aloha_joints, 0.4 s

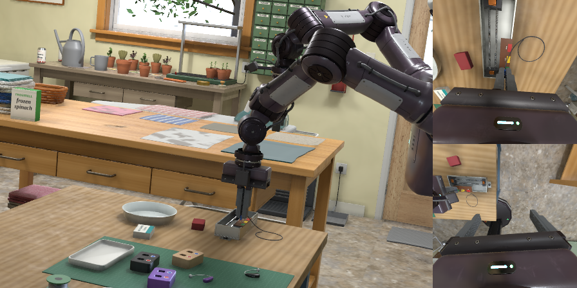R joints -38 146 54 103 -79 40 150, 470 -188 1148, 0 0 -100, 0 -100 0, 110. L joints 114 7 -128 86 -56 26 72, 516 31 950, 0 0 -100, -99 13 0, 3. Torso joints 749. Camera 332 1728 1420, 15 -97 -18, -98 -17 10
[1.993, 0.115, -2.233, 1.507, -0.982, 0.449, 1.253, 0.03, -0.662, 2.551, 0.950, 1.799, -1.375, 0.690, 2.612, 1.00, 0.749]

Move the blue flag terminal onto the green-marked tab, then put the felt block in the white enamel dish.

[1.981, 0.110, -2.236, 1.499, -0.978, 0.443, 1.252, 0.00, -0.662, 2.552, 0.950, 1.798, -1.375, 0.690, 2.612, 1.00, 0.749]
